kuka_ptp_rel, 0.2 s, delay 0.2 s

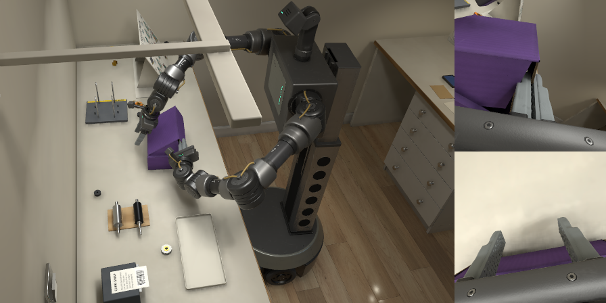R joints 99 -9 -122 57 -57 1 -19, 700 3 84, 44 0 -90, 1 -100 0, 70. L joints 76 46 -112 96 14 41 -83, 518 101 127, -3 -100 -7, -88 -1 47, 2. Torso joints 704. Base. Camera 611 1418 1341, -15 -71 -69, -99 14 7

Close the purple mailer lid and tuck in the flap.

R: PTP_REL {A1 0.16, A2 0.68, A3 0.46, A4 3.51, A5 -0.40, A6 -2.68, A7 2.11}
L: PTP_REL {A1 -0.04, A2 -0.03, A3 0.11, A4 -0.23, A5 -0.09, A6 0.19, A7 0.47}
L: GRIP(0.0)
